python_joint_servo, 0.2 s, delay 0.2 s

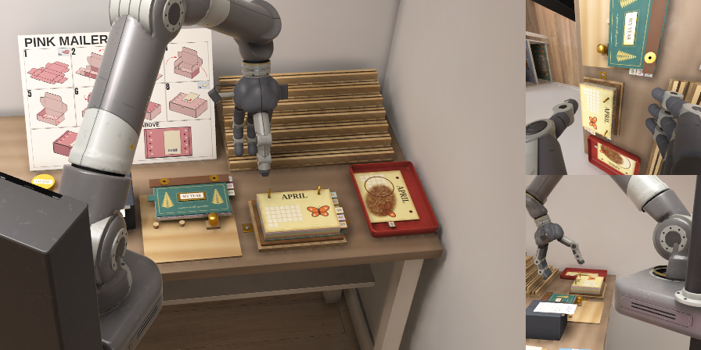R joints -9 41 -16 87 -30 86 -61, 578 -90 123, -35 -24 -90, 76 50 -43, 122, tips 0 -73 176, 30 73 178, 0 72 178, -30 72 178. Torso joints 687. Base. Camera -728 -589 1363, 69 26 -68, 40 -91 6
arm.servo_j([-0.153, 0.723, -0.279, 1.519, -0.530, 1.507, -1.067])
arm.gripper.move(0.122)
arm.move_thumb(0.000, -0.073, 0.176)
arm.move_index(0.030, 0.073, 0.178)
arm.move_middle(0.000, 0.072, 0.178)
arm.move_ring(-0.030, 0.072, 0.178)
torso.move(0.687)
base.move(0.000, 0.000, 0.000)

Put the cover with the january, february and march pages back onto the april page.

arm.servo_j([-0.183, 0.419, -0.191, 1.980, -0.251, 0.994, -0.850])
arm.gripper.move(0.128)
arm.move_thumb(0.000, -0.077, 0.176)
arm.move_index(0.030, 0.075, 0.178)
arm.move_middle(0.000, 0.074, 0.178)
arm.move_ring(-0.030, 0.074, 0.178)
